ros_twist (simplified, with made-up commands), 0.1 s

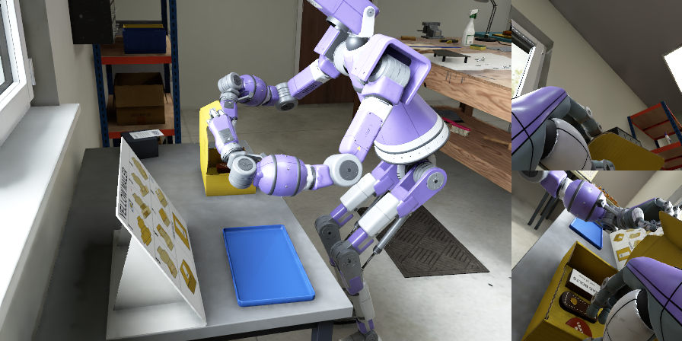R 504 -96 102, 11 21 -97, 14 96 22, 24, tips 15 27 124, 23 66 125, 6 66 125, -10 42 59. L 570 111 231, 15 -98 -11, -28 7 -96, 18, tips 19 -33 124, 24 -67 126, 6 -66 125, -10 -42 59. Base. Camera 728 1490 655, -18 -90 -39, -98 19 2

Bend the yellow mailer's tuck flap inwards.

right_twist: {linear: {x: 0.027, y: -0.067, z: 0.080}, angular: {x: 0.26, y: 0.46, z: -0.77}}
right_gripper: {position: 0.031}
right_thumb: {thumb_x: 0.000, thumb_y: 0.000, thumb_z: 0.000}
right_index: {index_x: 0.000, index_y: 0.000, index_z: 0.000}
right_middle: {middle_x: 0.000, middle_y: 0.000, middle_z: 0.000}
right_ring: {ring_x: 0.000, ring_y: 0.000, ring_z: 0.015}
left_twist: {linear: {x: 0.014, y: 0.178, z: 0.022}, angular: {x: -0.13, y: 1.03, z: 0.08}}
left_gripper: {position: 0.032}
left_thumb: {thumb_x: 0.000, thumb_y: 0.000, thumb_z: 0.000}
left_index: {index_x: -0.005, index_y: 0.012, index_z: 0.004}
left_middle: {middle_x: 0.000, middle_y: 0.000, middle_z: 0.000}
left_ring: {ring_x: 0.000, ring_y: 0.005, ring_z: 0.019}
cmd_vel: {linear: {x: 0.000, y: 0.000}, angular: {z: 0.00}}
